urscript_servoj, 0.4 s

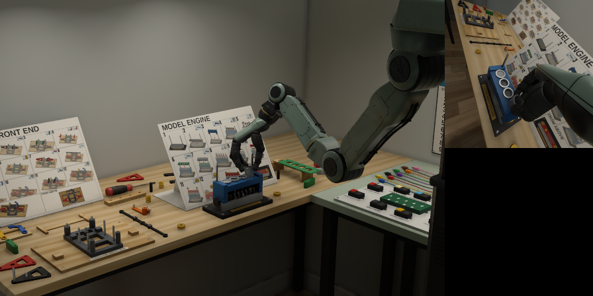R joints 8 32 91 27 -102 -36, 681 19 951, -13 1 -99, 76 64 -9, 23, tips 19 35 148, 27 78 151, 5 77 150, -16 71 145. Torso joints 645. Base. Camera -873 1419 1648, 74 -61 -29, -64 -77 0
servoj([0.1412, 0.5584, 1.5870, 0.4719, -1.7873, -0.6213])
rq_move(204)
set_thumb([0.019, 0.035, 0.148])
set_index([0.027, 0.078, 0.151])
set_middle([0.005, 0.077, 0.150])
set_ring([-0.016, 0.071, 0.145])
set_torso([0.645])
set_base([0.000, 0.000, 0.0000])

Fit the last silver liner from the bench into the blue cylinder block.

servoj([0.1523, 0.4697, 1.7067, 0.4869, -1.7046, -0.6640])
rq_move(236)
set_thumb([0.021, 0.054, 0.143])
set_index([0.027, 0.062, 0.146])
set_middle([0.006, 0.070, 0.147])
